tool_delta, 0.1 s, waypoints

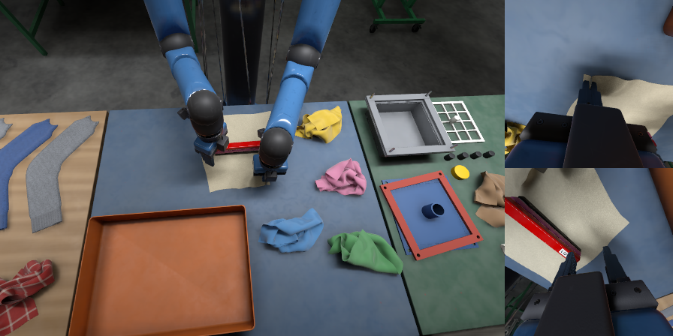R -80 629 308, 0 100 0, -42 0 -91, 52. L 83 691 260, 0 100 0, -100 0 -7, 2. Base. Camera 704, 5 92 39, 100 -6 0

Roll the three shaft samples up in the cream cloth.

R501515501500500518500 L501500501500499500498 B500500500
